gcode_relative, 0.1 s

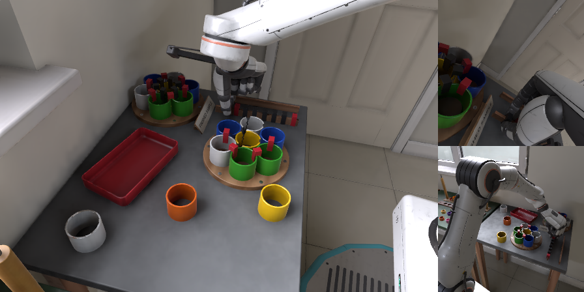R 638 -171 23, 0 -7 -100, 9 -99 7, 1, tips 22 51 176, 23 81 177, 10 64 89, -14 60 80, -31 59 72. Base. Camera 432 476 493, 25 -70 -67, -93 -37 5

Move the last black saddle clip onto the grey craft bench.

G91 G1 X0.0 Y0.0 Z0.0 A0.0 B0.0 C0.0 S2.0
M100 (thumb) 0.1 -1.8 0.1
M100 (index) 0.0 1.8 0.0
